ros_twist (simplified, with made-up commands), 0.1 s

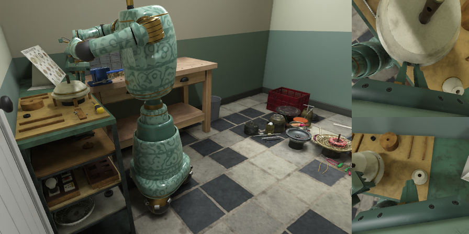R 431 -302 988, 52 24 -82, 42 -91 0, 0. L 387 -130 912, 11 13 -98, 74 -67 0, 18. Base. Camera 487 1223 1237, -42 -80 -42, -87 49 -5

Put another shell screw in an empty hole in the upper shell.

right_twist: {linear: {x: 0.000, y: 0.000, z: 0.000}, angular: {x: 0.00, y: 0.00, z: 0.00}}
right_gripper: {position: 0.000}
left_twist: {linear: {x: -0.001, y: 0.002, z: 0.027}, angular: {x: 0.00, y: 0.00, z: 0.00}}
left_gripper: {position: 0.018}
cmd_vel: {linear: {x: 0.000, y: 0.000}, angular: {z: 0.00}}
